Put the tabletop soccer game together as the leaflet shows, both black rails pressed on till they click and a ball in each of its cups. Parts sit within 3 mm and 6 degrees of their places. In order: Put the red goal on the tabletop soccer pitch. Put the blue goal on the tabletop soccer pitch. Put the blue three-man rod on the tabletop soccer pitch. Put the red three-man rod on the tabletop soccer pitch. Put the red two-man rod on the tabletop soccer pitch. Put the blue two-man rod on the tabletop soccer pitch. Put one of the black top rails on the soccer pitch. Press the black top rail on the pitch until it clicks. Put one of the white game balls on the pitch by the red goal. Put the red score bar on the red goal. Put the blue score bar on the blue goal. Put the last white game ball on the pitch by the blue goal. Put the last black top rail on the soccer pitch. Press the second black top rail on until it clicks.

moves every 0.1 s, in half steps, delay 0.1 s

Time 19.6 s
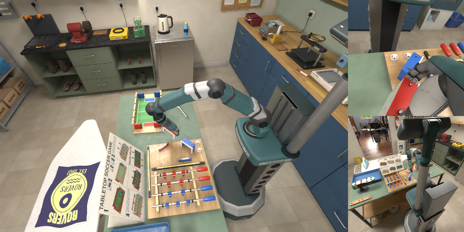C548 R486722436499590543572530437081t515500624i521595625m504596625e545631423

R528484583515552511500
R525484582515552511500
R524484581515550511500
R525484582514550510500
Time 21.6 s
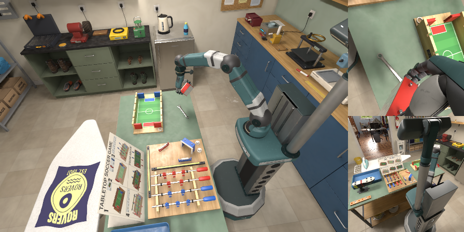C548 R512707515551580532433560456081t515500624i521595625m504596625e567624456

hold
B500500501
B500500506
B500500513
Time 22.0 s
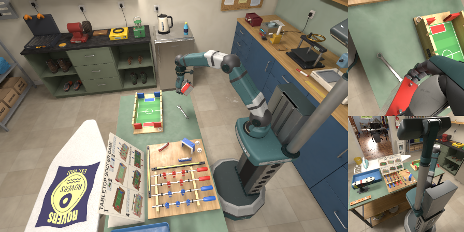C548 R512707514551580533433560457080t516500624i521595625m504595625e566624456

B500500522
B500500529
R499500498 B500500536
Rt500520500 B500500542
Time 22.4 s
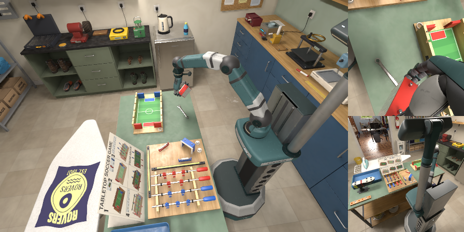C548 R504707505548580537437560452080t516500624i521595625m504595625e564624451

R499500498 B500500549
B500500555
R501498497500498500500 B500500561
B500500567
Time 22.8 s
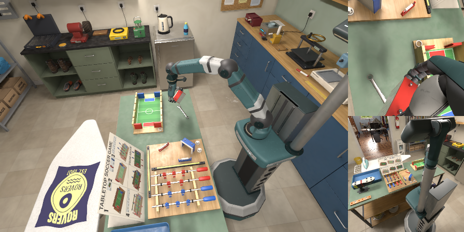C548 R494707488543580542443560444080t516500624i521595625m504596625e559624441

B500500572
B500500576
R499500498 B500500579
Rt499520500 B500500582
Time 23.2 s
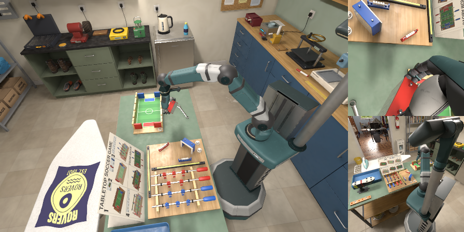C548 R483707460533580551457560433080t516500624i521595625m504596625e556624427

B500500586
B500500587
B500500589
B500500590
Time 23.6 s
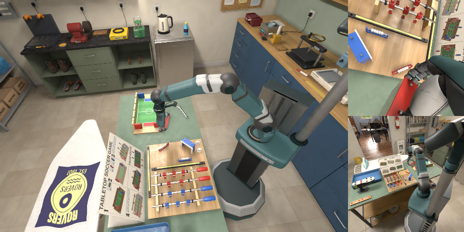C548 R477707424519580557474560424080t515500624i521595625m504596625e556624409

B500500591
B500500590
B500500589
B500500587
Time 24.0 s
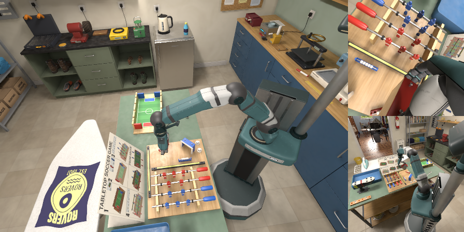C548 R480707385504580560494560420080t515500624i521595625m504596625e561624392

B500500585
B500500582
B500500578
B500500575
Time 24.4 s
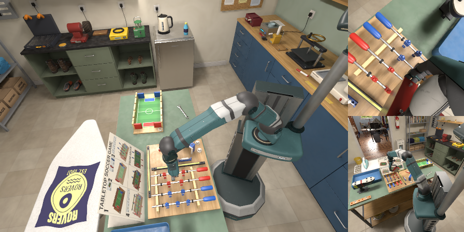C548 R492707352490580559513560421080t515500624i521595625m504596625e569624377

B500500569
R498500501 B500500564
B500500559
B500500553
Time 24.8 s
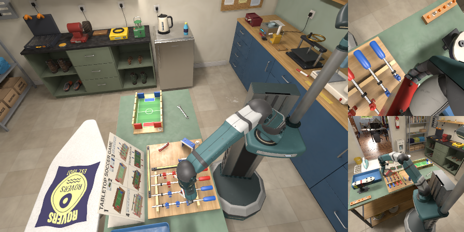C548 R508707327479580556528560425080t515500624i521595625m504596625e577624367

B500500547
B500500540
R499500503 B500500533
B500500526
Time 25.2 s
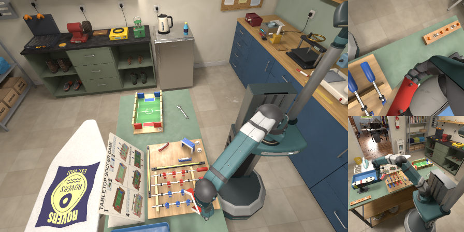C548 R520707313472580553538560430080t515500624i521595625m504596625e584624362

B500500519
B500500511
R498498501500502500500 B499500504
B491500500
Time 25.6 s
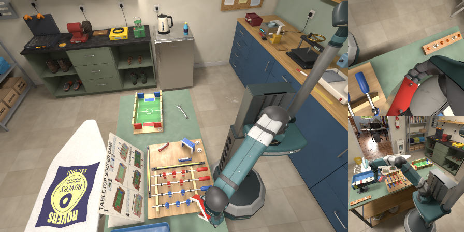C548 R525707308469580552541560432080t515500624i521595625m504596625e586624361

B478500498
B463500497
B451500495
Rt501520501 B442500495
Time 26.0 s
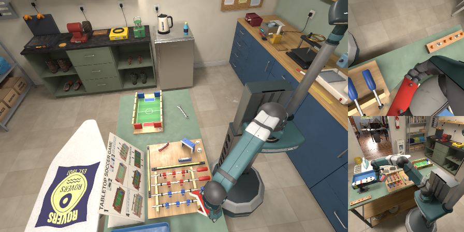C548 R524707319470580552540560431080t515500624i521595625m504596625e584624374

B437500495
B435500495
R500500500 B437500494
B442500495
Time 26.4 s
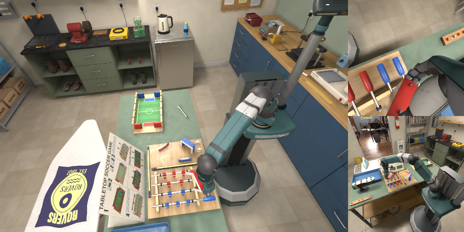C548 R521707346470580552539560431080t515500624i521595625m504595625e582624400

B451500496
B463500497
B478500498
B489500500
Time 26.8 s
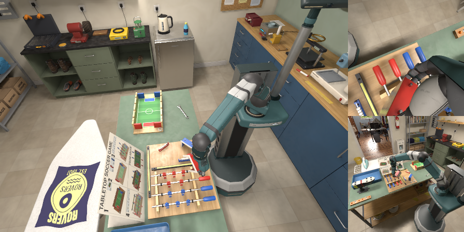C548 R519707366471580553539560430080t515500624i521595625m504595625e581624417

B489500502
B478500505
B464500507
B451500509
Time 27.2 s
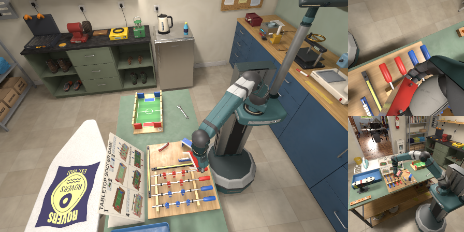C548 R519707371471580553539560431080t515500624i521595625m504596625e581624425

B442500511
B437499512
B435499513
B438499511
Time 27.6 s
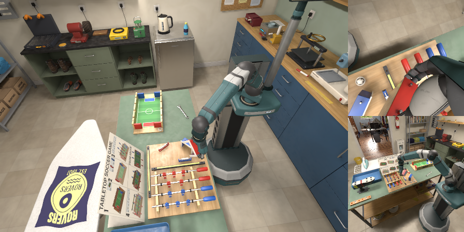C548 R521707392469580552541560432080t515500624i521595625m504596625e581624448

B444500509
B454500508
B467500506
Rt502520500 B481500504
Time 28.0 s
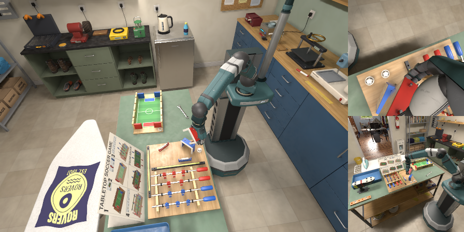C548 R521707412468580551543560433080t515500624i521595625m504595625e580624467

hold
hold
hold
hold
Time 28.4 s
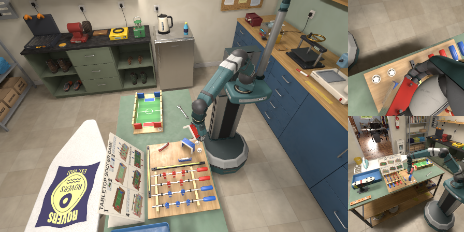C548 R522707414467580551543560433080t516500624i521595625m504595625e580624468

hold
R481502508497514502500
R464504518493530505500
R446506527490542507500
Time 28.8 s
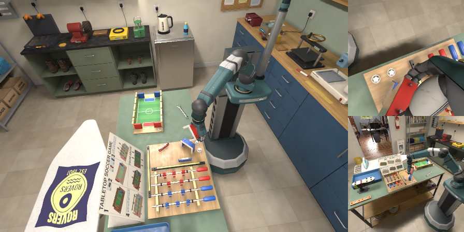C548 R519707415470580552538560429080t516500624i521595625m504595625e579624469

R438508533488546508500
R433508533487548509500
R433508533487550509500
R433506533487550509500
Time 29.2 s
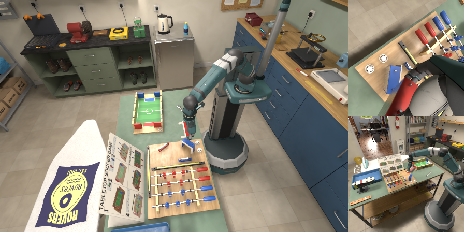C548 R507709421483583553509555417080t516500624i521595625m504595625e574625473

R432506535487548509500
R430506536485548510500
R431506537484548509500
R434508538484548509500t500520500i500486501
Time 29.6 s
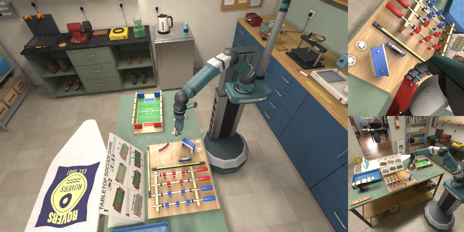C548 R494711428496587549476546415080t516500624i521595625m504595625e568626478

R434508538484548509500
R431508537482548510500
R428506540481548508500
R429508541481548508500
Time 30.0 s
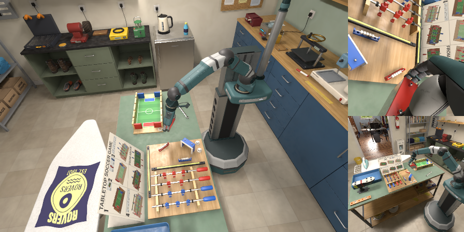C548 R481712435506593537445534424080t516500624i521595625m504595625e563629482

R431508540481548508500
R431506540480546509500
R430508543480546509500
R428508544478546510500
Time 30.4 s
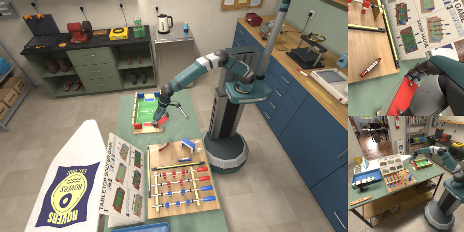C548 R466714442511597521421522443080t515500624i521595625m504595625e558632486

R430508543477546509500
R430508543475546510500
R428510544475544510500
R430514546473544511500
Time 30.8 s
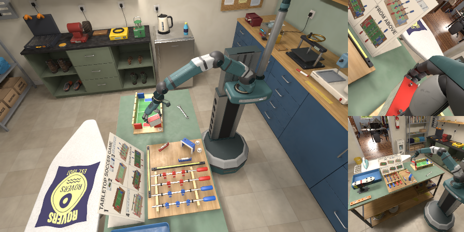C548 R452716450509600501405509470080t515500624i521595625m504595625e553637490

R434520542475540510500
R453528530481528508500
R474534518489516505500
R488524508
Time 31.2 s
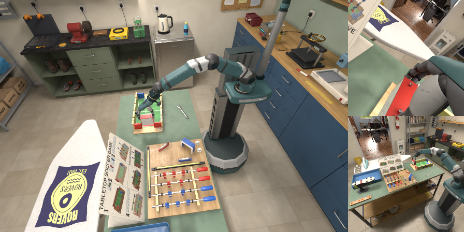C548 R440721456502599485400501493080t515500624i521595625m504595625e548643493

hold
hold
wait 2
R502502499
R502506499499498503500
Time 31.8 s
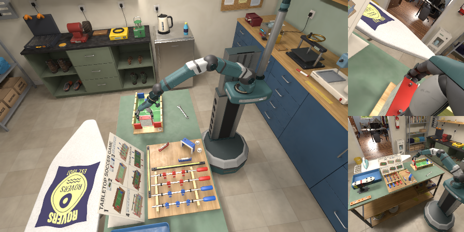C548 R439723457501599484400500495080t515500624i521595625m504595625e548643493

R502508499t499520500
hold
R501506502500500500500
R501508502
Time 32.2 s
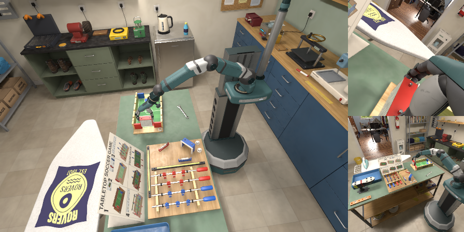C548 R439724457500599484400499494080t514500624i521595625m504595625e548643493

R500510500
R500510500
R500512500
R500514500
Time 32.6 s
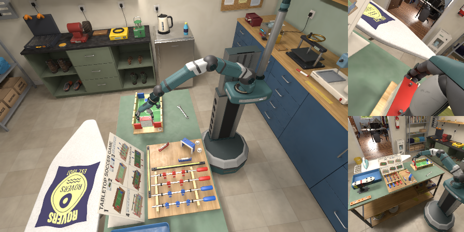C548 R439726457500599484400499494080t514500624i521595625m504595625e548644493

R500518500
R501500502
hold
Rt501520501m500493500
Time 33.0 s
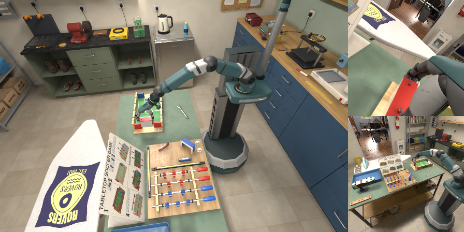C548 R439726457500599484400499494080t514499624i521595625m504595625e548644493

hold
hold
hold
R499490503
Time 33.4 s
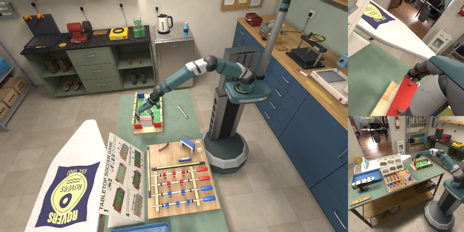C548 R439726457500599484400499494081t515499624i522595625m504595625e548644493

R499482503
R500484500
hold
hold
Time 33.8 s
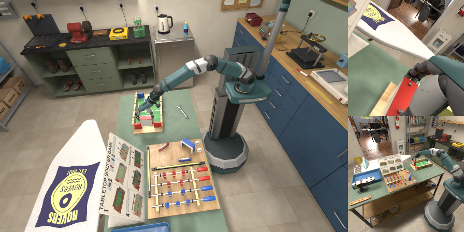C548 R439724457500599484400499494081t515499624i521595625m504595625e548643493

hold
hold
R499500498499502498500
R498504497
R499506498499502498500
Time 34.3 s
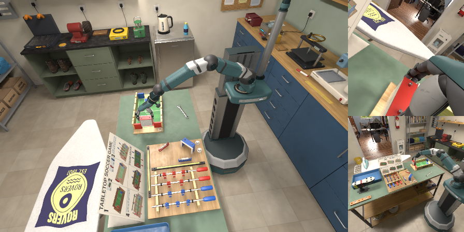C548 R439724457501599483400500495081t515499624i521595625m504595625e548643493

R500506500
R500504500
R500506500
R500508500
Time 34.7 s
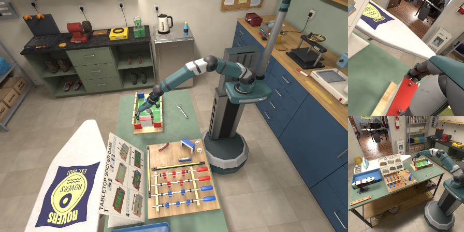C548 R439725457501599483400500495081t515499624i521595625m504595625e547644493

R500512500t502520500i499486501
R500512500
R500510500
R502510499
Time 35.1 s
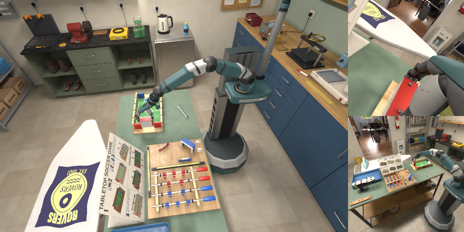C548 R439727457501599483400500495081t515499624i521595625m504595625e547645493

R503512501
R501512502
R501512502
R500512500
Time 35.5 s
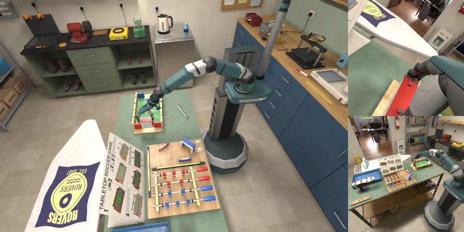C548 R439729457501599483400500495080t515499624i521595625m504595625e547646493

R500512500
R501512502
R501512502
R501512502
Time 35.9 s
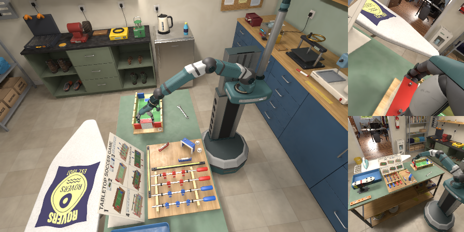C548 R439732457501599483400500495080t515499624i521595625m504595625e546647492

R500512500
R501510502
R501510502
R499512503
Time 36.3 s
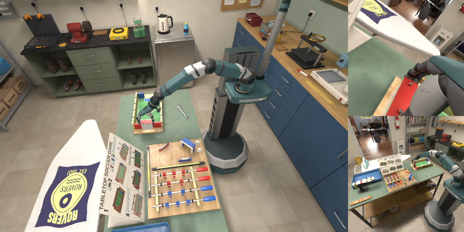C548 R439734457501599483400500495080t515499624i521595625m504595625e546648492

R498514501
R500512500
R500510500
R501510502
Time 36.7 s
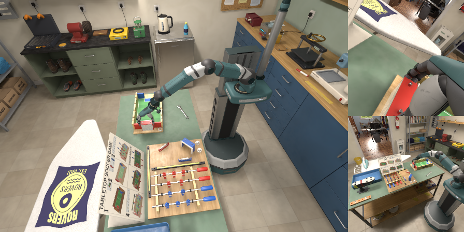C548 R439737457501599483400500495080t515499624i521595625m504595625e545649492

R501512502
R500512500
R500508500
R500504500
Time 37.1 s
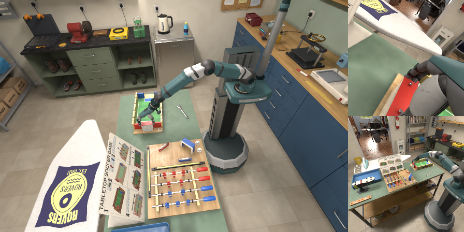C548 R439739457501599483400500495081t515499624i521595625m504595625e544650492

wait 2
Rt501510501i499493501m500496500
R500504500t499500500i500500501m500499500
Rt500498500i500502500m500502500
Rt500496500i500504500m500504500
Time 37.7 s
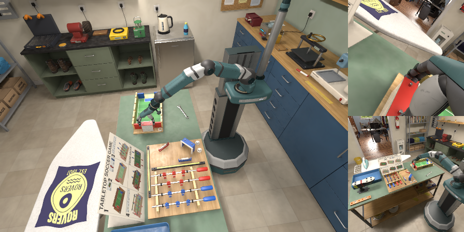C548 R439739457501599483400500495084t514497624i521596626m504596625e544651492

Rt501490499i500509499m500511500
Rt501490499i500509499m500509500
Rt500495499i500505499m500505500
hold
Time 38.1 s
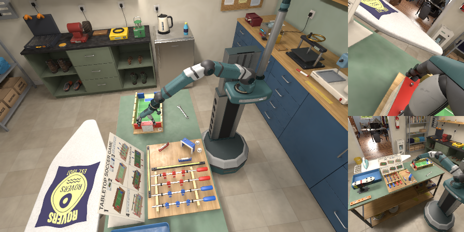C548 R439740457501599483400500495096t515487623i521606624m504606625e544651492

hold
hold
R500486500
R500460500
R513446513502500499500
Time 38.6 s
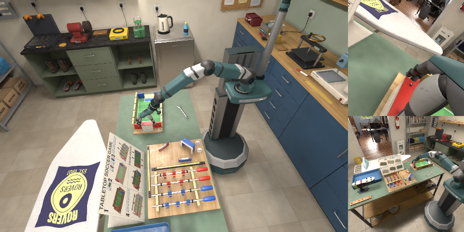C548 R439738457501599483400500495096t515488623i521606624m504606625e545649492

R536450536504498499500
R558466557507496500500
R573482569508496502500
R573494569507498500500
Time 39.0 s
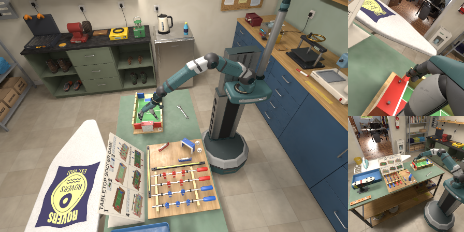C548 R447729465501599486400500494096t515488623i521606624m504606625e553634497

R566498561509498499500
R546500546
R523500523
hold
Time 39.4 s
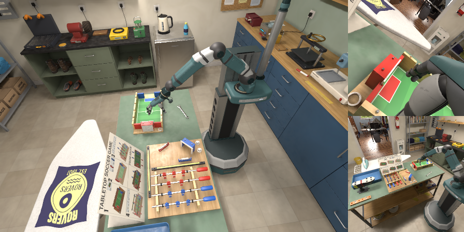C548 R459729476500600491400500493096t515488623i521606624m504606625e559626501

hold
hold
R517500539500506500500
R535500576500512500500
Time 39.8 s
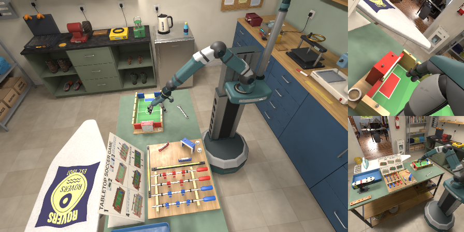C548 R460729476501600491400500493096t515488623i521606624m504606625e559626502

R545496598500516500500
R543498592500516500500
R526500560
R510502525
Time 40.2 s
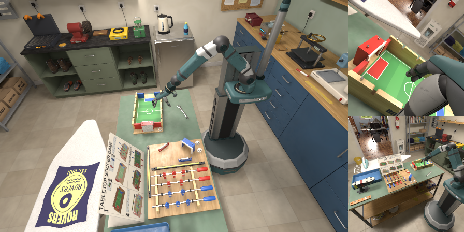C548 R468728494499600491400500504096t515488623i521606624m504606625e565620508

hold
hold
hold
B503500500
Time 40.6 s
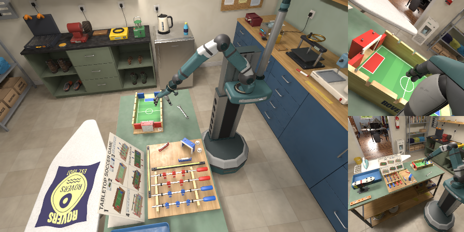C548 R468729496500600491400500504096t515488623i521606624m504606625e565620508

B509500500
B517500499
B524500499
B530500498
